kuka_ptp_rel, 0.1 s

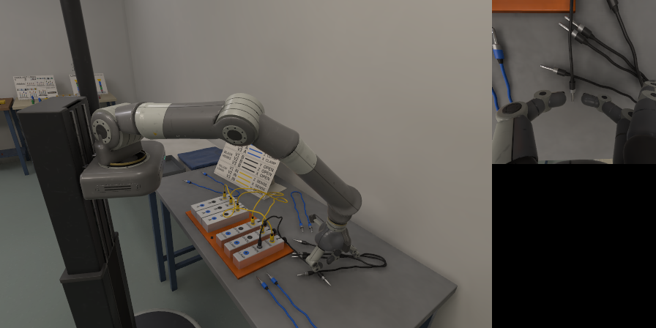R joints 34 75 29 67 -48 56 -37, 693 -173 921, -2 10 -99, 94 35 1, 24, tips 0 -25 158, 30 122 159, 0 22 160, -30 124 157. Torso joints 991. Base. Camera 286 -844 1619, 17 90 -41, 98 -17 3

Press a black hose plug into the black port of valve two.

PTP_REL {A1 -0.42, A2 0.56, A3 -0.41, A4 0.63, A5 -0.11, A6 -1.84, A7 1.87}
GRIP(24.3)
